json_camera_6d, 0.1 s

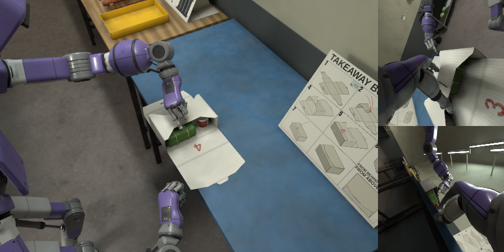R -28 195 982, 41 -29 87, -37 -92 -13, 10, tips 15 29 124, 15 64 125, 6 43 75, -10 40 66. L -22 -37 1103, 45 62 64, 10 -75 65, 70, tips 15 12 123, 15 -102 125, 7 -43 74, -10 -40 66. Base. Camera 867, -7 -66 -75
{"right": {"position": [-0.028, 0.195, 0.982], "rotation": [-0.832, 0.269, 0.485, -0.372, -0.920, -0.127], "gripper": 0.010, "thumb": [0.015, 0.029, 0.124], "index": [0.015, 0.064, 0.125], "middle": [0.006, 0.043, 0.075], "ring": [-0.010, 0.040, 0.066]}, "left": {"position": [-0.022, -0.037, 1.103], "rotation": [-0.885, 0.234, 0.402, 0.098, -0.751, 0.653], "gripper": 0.070, "thumb": [0.015, 0.012, 0.123], "index": [0.015, -0.102, 0.125], "middle": [0.007, -0.043, 0.074], "ring": [-0.010, -0.040, 0.066]}, "base": [0.000, 0.000, 0.000]}

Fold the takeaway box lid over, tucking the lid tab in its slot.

{"right": {"position": [-0.008, 0.182, 0.988], "rotation": [-0.812, 0.246, 0.529, -0.372, -0.917, -0.145], "gripper": 0.010, "thumb": [0.015, 0.029, 0.124], "index": [0.015, 0.065, 0.125], "middle": [0.006, 0.043, 0.075], "ring": [-0.010, 0.040, 0.066]}, "left": {"position": [-0.022, -0.037, 1.103], "rotation": [-0.885, 0.233, 0.402, 0.099, -0.751, 0.653], "gripper": 0.070, "thumb": [0.015, 0.011, 0.123], "index": [0.015, -0.105, 0.124], "middle": [0.007, -0.043, 0.074], "ring": [-0.010, -0.040, 0.066]}, "base": [0.000, 0.000, 0.000]}
